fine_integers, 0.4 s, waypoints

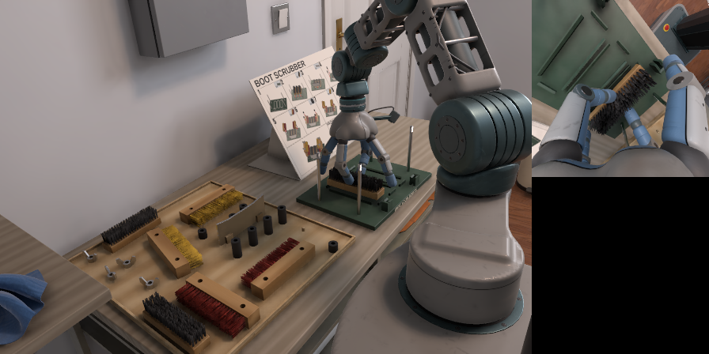R 404 -346 68, -11 13 -98, 7 99 12, 26, tips 0 -23 157, 97 0 155, 0 23 157, -97 0 155. Base. Camera -45 499 584, 58 -67 -47, -78 -62 -8
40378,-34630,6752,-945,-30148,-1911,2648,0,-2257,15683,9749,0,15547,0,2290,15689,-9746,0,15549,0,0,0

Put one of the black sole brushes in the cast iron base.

40503,-34787,5752,-1209,-30148,-1929,1188,0,-940,15067,9716,0,15561,0,245,14676,-9711,0,15565,2,0,0
